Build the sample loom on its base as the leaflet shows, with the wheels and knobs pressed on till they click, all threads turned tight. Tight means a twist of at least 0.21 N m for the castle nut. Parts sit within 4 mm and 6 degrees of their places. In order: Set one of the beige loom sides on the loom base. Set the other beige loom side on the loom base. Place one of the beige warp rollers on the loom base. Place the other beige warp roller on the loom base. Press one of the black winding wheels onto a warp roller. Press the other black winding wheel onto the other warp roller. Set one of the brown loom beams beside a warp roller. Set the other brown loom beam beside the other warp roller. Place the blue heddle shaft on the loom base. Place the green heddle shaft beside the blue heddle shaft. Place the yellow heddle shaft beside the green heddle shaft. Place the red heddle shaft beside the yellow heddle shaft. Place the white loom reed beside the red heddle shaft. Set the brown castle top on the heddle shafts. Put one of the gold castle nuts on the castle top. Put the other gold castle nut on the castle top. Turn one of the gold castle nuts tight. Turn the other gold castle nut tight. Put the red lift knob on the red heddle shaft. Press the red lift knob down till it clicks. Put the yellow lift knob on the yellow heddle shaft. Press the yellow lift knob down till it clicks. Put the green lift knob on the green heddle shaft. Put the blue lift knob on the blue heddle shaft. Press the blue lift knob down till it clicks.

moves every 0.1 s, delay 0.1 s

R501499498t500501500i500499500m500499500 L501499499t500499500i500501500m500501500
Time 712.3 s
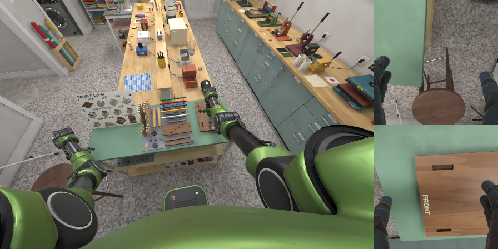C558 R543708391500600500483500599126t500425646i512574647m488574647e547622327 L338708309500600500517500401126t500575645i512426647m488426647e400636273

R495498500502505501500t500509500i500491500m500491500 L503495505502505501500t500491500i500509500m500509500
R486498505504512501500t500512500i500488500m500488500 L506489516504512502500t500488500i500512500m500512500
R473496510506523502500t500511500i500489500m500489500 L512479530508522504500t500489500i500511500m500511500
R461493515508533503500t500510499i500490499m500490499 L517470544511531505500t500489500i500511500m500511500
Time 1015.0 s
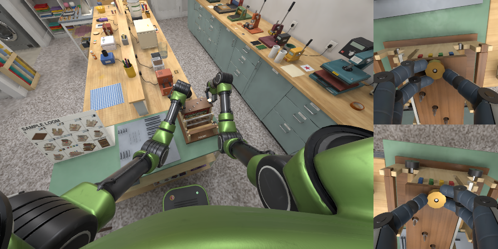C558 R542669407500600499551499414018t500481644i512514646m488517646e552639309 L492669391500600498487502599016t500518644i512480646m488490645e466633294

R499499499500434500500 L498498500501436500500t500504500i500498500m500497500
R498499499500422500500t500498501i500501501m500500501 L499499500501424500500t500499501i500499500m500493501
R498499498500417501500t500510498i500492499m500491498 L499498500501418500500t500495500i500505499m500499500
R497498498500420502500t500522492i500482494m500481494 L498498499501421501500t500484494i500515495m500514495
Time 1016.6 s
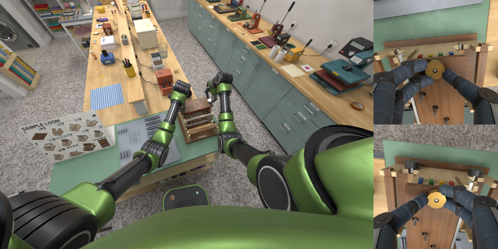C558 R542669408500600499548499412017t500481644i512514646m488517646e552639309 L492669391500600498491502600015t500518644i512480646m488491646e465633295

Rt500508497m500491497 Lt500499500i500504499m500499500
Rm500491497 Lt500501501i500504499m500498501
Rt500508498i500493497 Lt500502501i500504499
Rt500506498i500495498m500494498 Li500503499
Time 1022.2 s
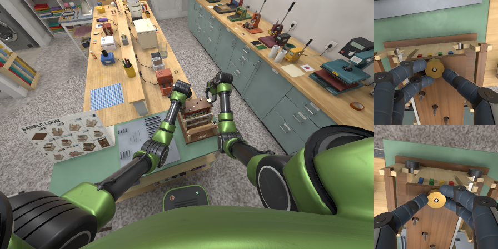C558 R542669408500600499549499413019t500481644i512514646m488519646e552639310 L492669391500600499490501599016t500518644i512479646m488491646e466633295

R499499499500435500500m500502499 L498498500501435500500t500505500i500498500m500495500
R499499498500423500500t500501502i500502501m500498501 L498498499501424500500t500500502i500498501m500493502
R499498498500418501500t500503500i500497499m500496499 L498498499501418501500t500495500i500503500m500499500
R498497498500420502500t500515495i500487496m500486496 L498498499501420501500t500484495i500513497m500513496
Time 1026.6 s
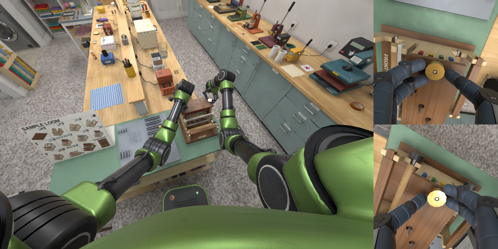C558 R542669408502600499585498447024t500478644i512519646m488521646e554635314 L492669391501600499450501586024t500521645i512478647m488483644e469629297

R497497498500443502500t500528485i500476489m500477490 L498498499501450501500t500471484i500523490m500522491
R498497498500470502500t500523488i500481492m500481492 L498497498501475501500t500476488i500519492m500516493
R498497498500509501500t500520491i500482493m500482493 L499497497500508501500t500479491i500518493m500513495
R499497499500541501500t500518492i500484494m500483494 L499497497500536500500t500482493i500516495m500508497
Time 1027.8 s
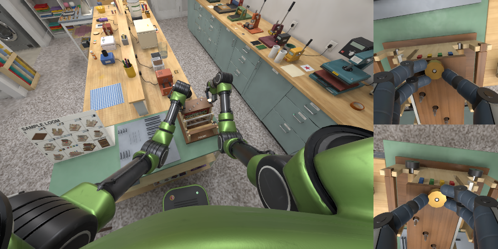C558 R542669408500600499549499413019t500481644i512516646m488519646e552639310 L492669391500600499491501600018t500518644i512479646m488487645e465633294

R498499498500437500500 L498498500500445500500t500504500i500498499m500497500
R498499498500425500500t500499501i500499500m500499500 L498498499501435500500t500500501i500499500m500497501
R499499498500420501500t500509498i500491498m500492498 L498499499501431500500t500492498i500508499m500505499
R498498498500423502500t500518494i500484495m500485495 L498499499501433501500t500480492i500517495m500515495
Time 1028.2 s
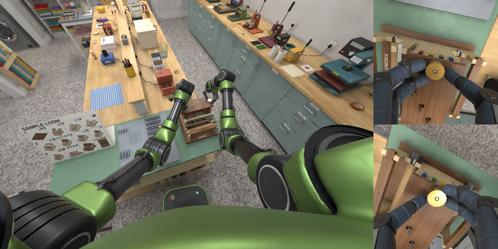C558 R542669408502600499585498447024t500479644i512519646m488521646e554635314 L492669391501600499449501586024t500521644i512477646m488484645e469629297

R498497498500443502500t500526487i500478490m500479491 L498498499501450501500t500471484i500525490m500523490
R498497498500471502500m500480492 L498498498501474501500t500475487i500520492m500518492
R498497499500509501500t500522490i500481492m500481493 L499497498500508501500t500480491i500517494m500513495
R499497499500541500500t500519492i500483494m500483494 L499497497500536500500t500483493i500515495m500511496
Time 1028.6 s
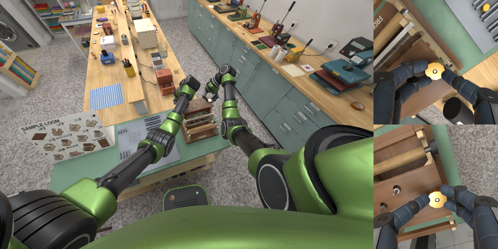C559 R542669407501600500599499510016t500483643i512515645m488517645e555627322 L491669391501600500410500544015t500517643i512481645m488488644e473621302

R499497499500564500500t500518493i500484494 L500497497500556500500t500484494m500510496
R499497499501575500500t500517493i500485494m500484494 L499498498501566500500t500483493m500511496
R499497499501579501500t500512495i500490496m500489496 L499498498501571500500t500484493i500514495m500510496
R499497499502577501500t500510497i500492497m500492497 L499498499502569500500t500488496i500510497m500507498
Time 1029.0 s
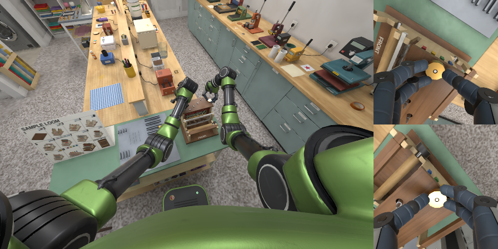C559 R542669407501600499595498470016t500483643i512514646m488517645e555633316 L492669391501600499431501572016t500517644i512481646m488488645e470628298

R498497500502557501500i500491497m500491497 L499497500502551500500t500496499i500504499m500502499
R498497500502534501500t500512496m500490497 L498497500503526500500t500501500i500499500m500499500
R498497500502515500500i500490496 L498498500502493500500t500502500i500499500m500498500
Rt500511496i500491497m500490497 L498498500501465500500t500503500i500498500m500497500
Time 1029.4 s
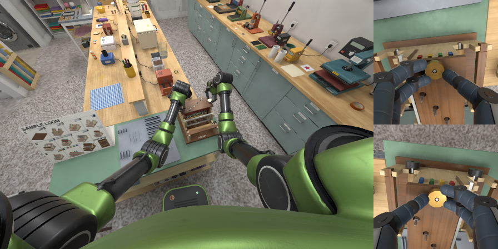C558 R542669408500600499548500412017t500482644i512515646m488518646e552639310 L492669391500600499491501600018t500518644i512479646m488487645e465633294

Rt500509497i500492497m500491497 L498499500501445500500t500503500
Rt500507497i500493497m500492497 L498499500501435500500t500500501m500497501
Rt500506498m500493497 L498499499501431500500t500492498i500508498m500506499
Rt500505499i500493498m500493498 L498498499501433501500t500479492i500518494m500516494
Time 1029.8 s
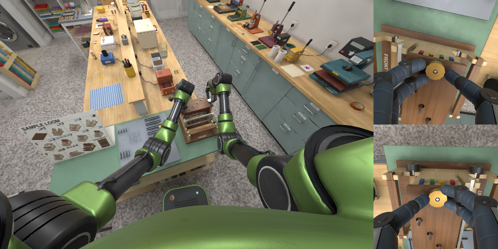C558 R542669408500600500543500410017t500483644i512516646m488518646e551639309 L492669391501600499449501586024t500521644i512477646m488483645e468629297

Rt500506498 L498498498501450501500t500470484i500525490m500524489
Rt500507498i500491497m500491497 L498497498501474501500t500474487i500521492m500517493
Rt500505498i500491497 L499497498500508501500t500477489i500520493m500514494
Rt500504499i500493498m500492498 L500497498500536500500t500480491i500518494m500512496
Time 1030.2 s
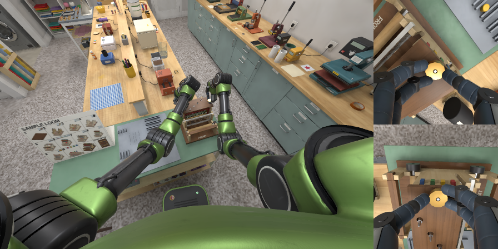C559 R542669408500600500543500410018t500483644i512517647m488519646e551639308 L491669391500600500410500544015t500517643i512481645m488489644e473621303

Rt500503499m500494498 L500498498500556500500t500481492i500517494m500510496
Rt500502499i500494498m500493498 L500498498500566500500t500483493i500516494m500509496
Rm500494498 L499498498501571500500t500485494i500514495m500507497
Rt500502499i500495498 L499497499502569500500t500489496i500510497m500505498
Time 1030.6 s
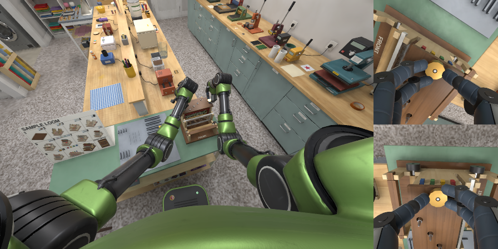C559 R542669408500600500543500410018t500483644i512517647m488519646e551639308 L492669391501600499431501572016t500518644i512481646m488490645e470627298

Ri500494498 L499497499502552500500t500496499i500504499m500501500
R498498499t500504499i500493498m500493498 L497497500503527500500t500502500i500499500m500497501
Rt500505498m500492497 L497498499502494500500t500504501i500499500m500495501
Rt500506498i500493497 L496498499501465500500t500505501i500498500m500493501
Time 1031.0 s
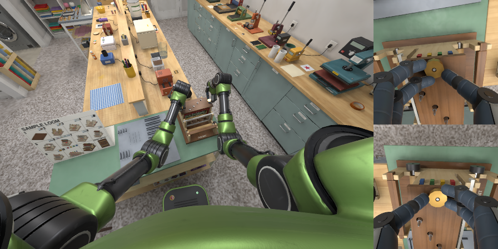C558 R542669408500600500543500410019t500482644i512516646m488519646e551639309 L492669391500600499491501600015t500517643i512478646m488492644e465633294

Rt500505498 L496499499500446500500t500503500
Rm500493498 L497498499501435500500t500499501i500499500m500492502
Rm500492498 L497499499501431500500t500496500i500505499m500499501
Rt500507498i500491497m500491497 L498498499501432501500t500485495i500515496m500512497
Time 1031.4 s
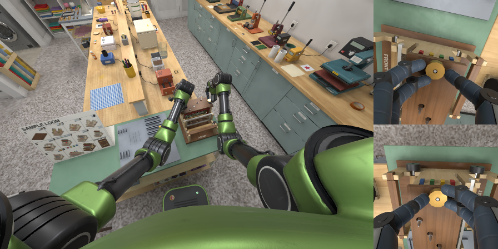C558 R542669408500600500543500410018t500482644i512516646m488519646e551639309 L492669391501600499449501586023t500521644i512477647m488486645e468629297

L498498499501450501500t500474487i500523491m500522491
L498498498501475501500t500475487m500520491
Rt500506498 L499498498501508501500t500479490i500516494m500514494
Rt500504498i500492497m500491497 L499497497500536500500t500484494i500513496m500507498
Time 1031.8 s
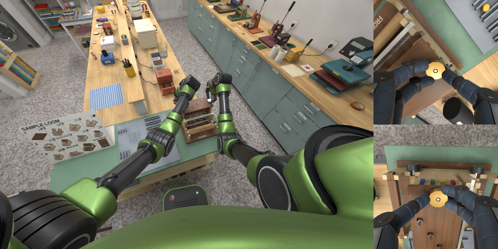C559 R542669408500600500543500410017t500483644i512516646m488519646e551639308 L491669391500600500410500544013t500517643i512482645m488492644e473621303

Rt500503499i500493498m500492498 L500497497500556500500t500487495i500511497m500504499
L499497498500567500500t500489496i500510497m500503499
Ri500492497 L499498498501571500500t500491497i500508498m500501500
Rt500505498m500491497 L498498498502569500500t500493498i500506498m500499500
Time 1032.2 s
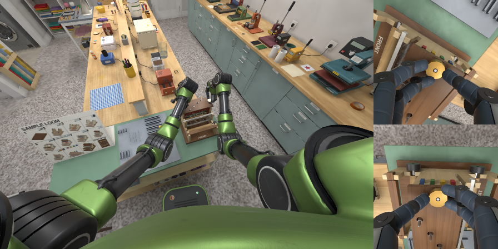C559 R542669408500600500543500410018t500483644i512517646m488519646e551639308 L492669391501600499437501578014t500518644i512481646m488492644e470627298

Rt500504498m500492497 L498498499503552500500t500495499i500506498m500498501
Rt500504499i500493498 L497498499503532500500t500497499i500505498m500496501
Lt500498500m500495502
Rt500507497i500492497m500491497 Lt500499500i500506499m500495502
